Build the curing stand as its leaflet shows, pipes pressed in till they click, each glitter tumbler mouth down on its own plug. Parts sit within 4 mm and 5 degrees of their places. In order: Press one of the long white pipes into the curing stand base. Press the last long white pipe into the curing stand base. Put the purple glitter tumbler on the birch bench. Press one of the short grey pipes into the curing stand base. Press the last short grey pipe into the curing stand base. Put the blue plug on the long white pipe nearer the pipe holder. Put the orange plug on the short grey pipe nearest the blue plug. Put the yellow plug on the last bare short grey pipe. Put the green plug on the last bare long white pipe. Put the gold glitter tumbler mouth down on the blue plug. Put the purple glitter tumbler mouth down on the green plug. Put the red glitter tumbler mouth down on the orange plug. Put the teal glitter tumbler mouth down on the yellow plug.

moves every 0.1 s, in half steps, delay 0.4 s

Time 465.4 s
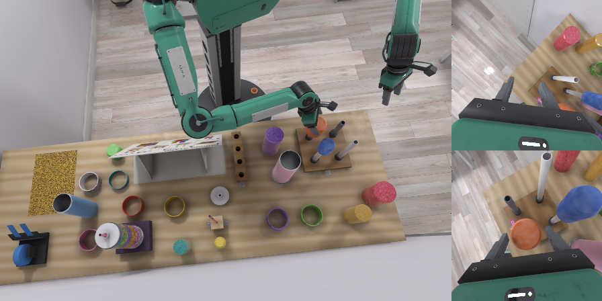C571 R576751364547587488475500403082e459696340 L640725375526591469424500435055e648681482

R397468486501524506500
R397468486501524506500
R394468486503524505500
R394470486503524505500
R394468486503524505500e417472502
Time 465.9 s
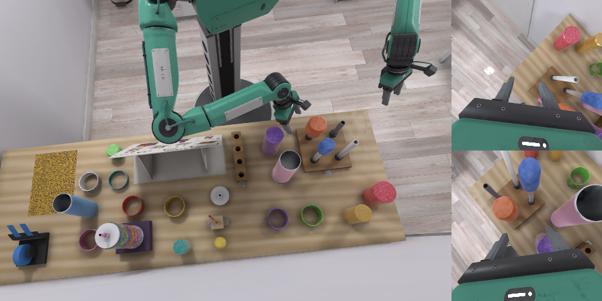C571 R548740360539590479454500411082e437692336 L640725375526591469424500435055e648681482

R396468487505524504500e414466506
R398468488505524504500
R403470488503524505500
R424478491503518505500
R449484494502512503500
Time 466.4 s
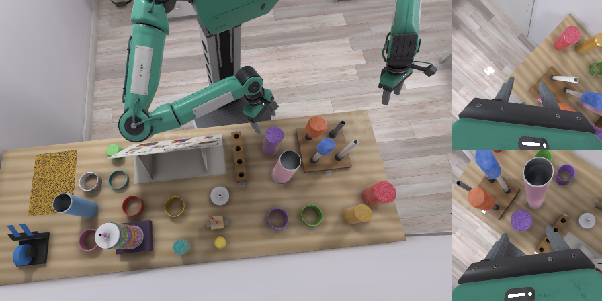C571 R520731356530592474435500424082e413686337 L640725375526591469424500435055e648681482

R475492497
R493498500
hold
hold
hold
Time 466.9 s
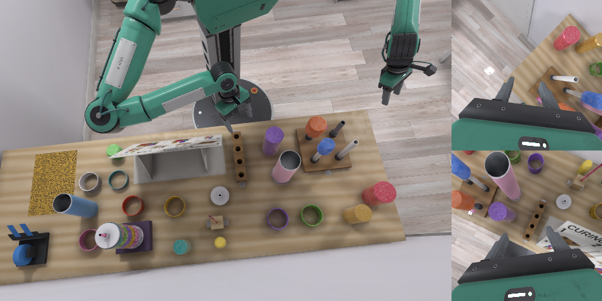C571 R500725353523593472423500436082e399680340 L639725375527591469424500435055e648681482

hold
hold
R498502501
hold
hold
hold
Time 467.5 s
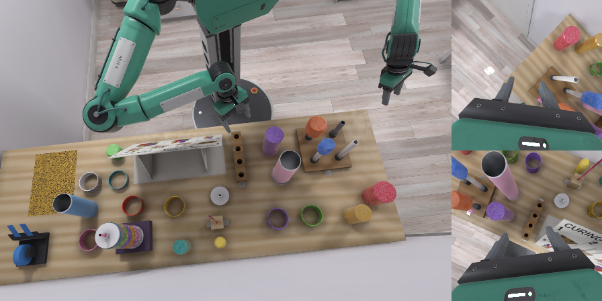C571 R499725353522593472423499436082e398680341 L640725375527591469424500435055e648681482

B501500497
B505500487
R498498501 B511499473
B516498460
R497502495502500499500 B520497449
B524497439
